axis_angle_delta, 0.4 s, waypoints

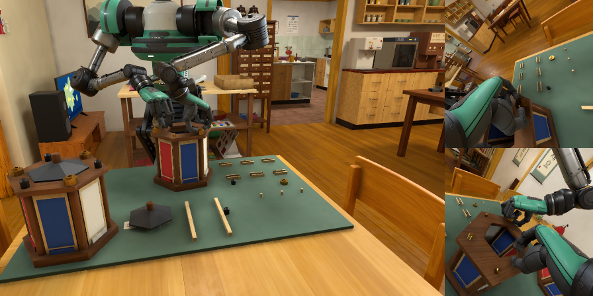R 364 127 213, 15 22 -97, 55 79 26, 15, tips 15 32 124, 24 62 125, 6 62 125, -10 40 66, -21 39 60. L 385 252 197, 0 0 -100, 80 -60 0, 11, tips 19 -28 107, 18 -64 108, 7 -44 67, -10 -42 60, -22 -41 54. Base. Camera 1254 513 468, -92 -20 -34, -21 98 0

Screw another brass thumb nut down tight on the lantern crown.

right position: 0.1 -0.1 -1.2; rotation: -0.79 0.43 -0.43 0.3; gripper: 2.7; thumb: 0.0 -1.1 0.2; index: 0.0 0.0 0.0; middle: 0.0 0.0 0.0; ring: 0.0 0.0 0.0; little: -0.1 0.0 0.0
left position: 0.1 -0.2 -0.2; rotation: -0.01 0.02 1.00 17.9; gripper: 1.6; thumb: -0.1 0.4 0.0; index: -0.1 -0.4 0.0; middle: 0.0 0.0 0.1; ring: 0.0 0.1 0.1; little: 0.1 0.0 0.1
base: 0.0 0.0 0.0
